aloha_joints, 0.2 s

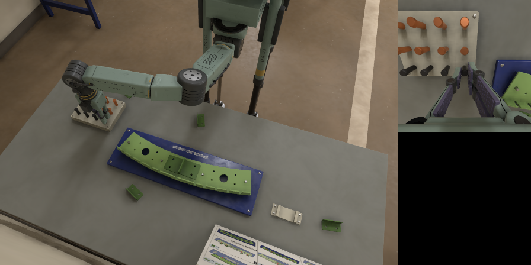R joints -2 107 88 79 74 95 101, 675 -365 924, -1 0 -100, 0 100 0, 13. Torso joints 602. Base. Camera 1084 222 1823, -45 -20 -87, -36 93 -3
[-0.039, 1.865, 1.528, 1.386, 1.283, 1.664, 1.771, 0.11, 0.602, 0.000, 0.000, 0.000]

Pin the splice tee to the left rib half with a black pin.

[-0.036, 1.888, 1.509, 1.366, 1.265, 1.692, 1.780, 0.07, 0.602, 0.000, 0.000, 0.000]
